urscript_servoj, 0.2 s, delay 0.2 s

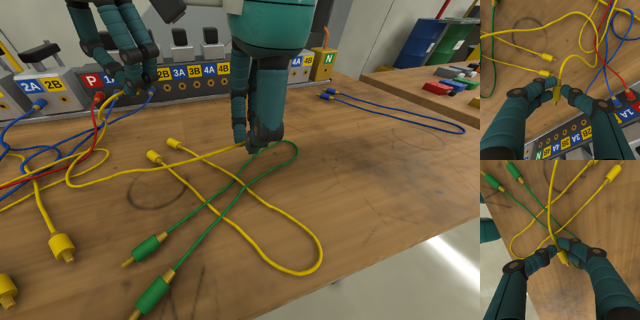R joints 86 38 -72 114 83 -86 83, 358 -13 85, 2 6 -100, 98 18 3, 5, tips 0 -12 143, 12 3 146, -12 17 145. L joints 92 59 -79 104 94 -83 -49, 452 163 115, 0 0 -100, 39 92 0, 6, tips 0 9 143, 12 -12 147, -12 -17 145. Torso joints 482. Base. Head 0 43. Camera 191 0 202, 73 0 -68, 0 -100 0
servoj([1.5095, 0.6663, -1.2635, 1.9883, 1.4549, -1.5037, 1.4444]) # right
rq_move(244) # right
set_thumb([0.000, -0.012, 0.143]) # right
set_index([0.012, 0.003, 0.146]) # right
set_middle([-0.012, 0.017, 0.145]) # right
servoj([1.6038, 1.0249, -1.3795, 1.8180, 1.6478, -1.4401, -0.8495]) # left
rq_move(243) # left
set_thumb([0.000, 0.009, 0.143]) # left
set_index([0.012, -0.012, 0.147]) # left
set_middle([-0.012, -0.017, 0.145]) # left
set_torso([0.482])
set_base([0.000, 0.000, 0.0000])
set_head([0.0006, 0.7508])

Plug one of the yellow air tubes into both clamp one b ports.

servoj([1.6088, 0.5570, -1.2706, 1.9124, 1.5369, -1.5399, 0.9445]) # right
rq_move(255) # right
set_thumb([0.000, 0.011, 0.131]) # right
set_index([0.012, -0.016, 0.135]) # right
set_middle([-0.012, -0.001, 0.138]) # right
servoj([1.5351, 1.3352, -1.3712, 2.1082, 1.6635, -1.3988, -0.5823]) # left
rq_move(255) # left
set_thumb([0.000, -0.015, 0.129]) # left
set_index([0.012, 0.012, 0.135]) # left
set_middle([-0.012, 0.002, 0.137]) # left
set_base([0.000, 0.000, -0.0001])
set_head([0.0019, 0.7496])
